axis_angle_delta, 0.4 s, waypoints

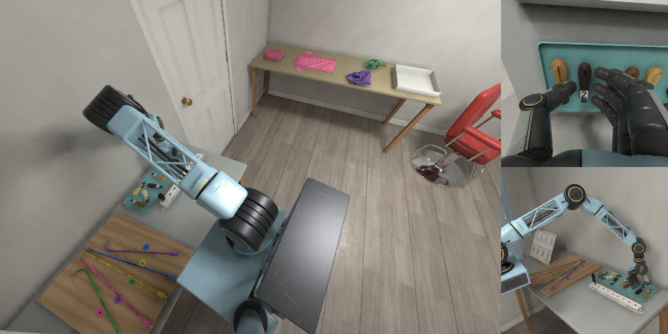R 794 -236 33, -1 2 -100, -11 99 2, 28, tips 0 -26 175, 30 25 178, 0 25 178, -30 24 178. Base. Camera -25 141 968, 28 -50 -82, -87 -49 0

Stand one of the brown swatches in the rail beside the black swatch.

position: 0.1 0.2 -2.9; rotation: -0.39 -0.22 0.89 1.1; thumb: 0.0 0.0 0.0; middle: 0.0 0.0 0.0; ring: 0.0 0.0 0.0
base: 0.0 0.0 0.0
